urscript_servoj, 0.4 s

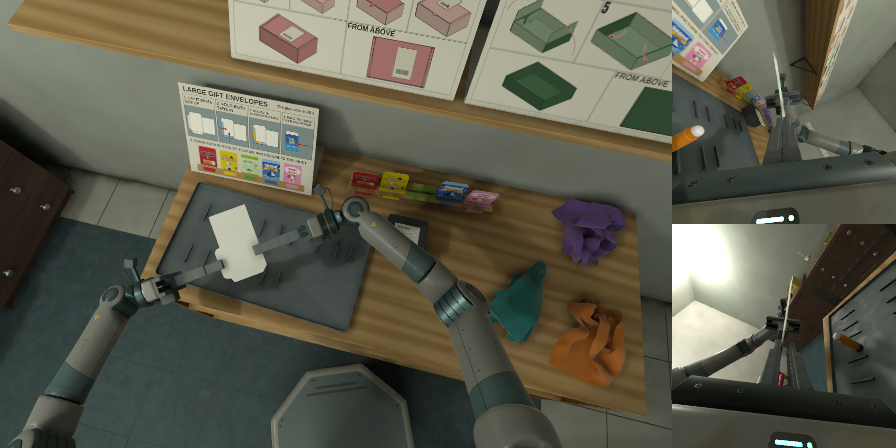R joints 42 13 -50 75 -62 62 -9, 577 155 234, -23 97 -11, 34 -2 -94, 12. L joints 19 55 -39 85 -17 63 139, 550 258 225, 22 -97 11, -34 3 94, 0. Torso joints 820. Base. Camera 283 6 1131, 35 -5 -93, -12 -99 1
servoj([0.7316, 0.2199, -0.8769, 1.3124, -1.0800, 1.0811, -0.1531]) # right
rq_move(232) # right
servoj([0.3301, 0.9584, -0.6880, 1.4855, -0.2948, 1.0993, 2.4210]) # left
rq_move(255) # left
set_torso([0.820])
set_base([0.000, 0.000, 0.0000])

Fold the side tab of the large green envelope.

servoj([0.6585, 0.3118, -0.8629, 1.4129, -1.0668, 1.0846, -0.1701]) # right
servoj([0.3292, 0.9581, -0.6875, 1.4853, -0.2943, 1.1001, 2.4203]) # left
set_base([0.000, 0.000, -0.0004])
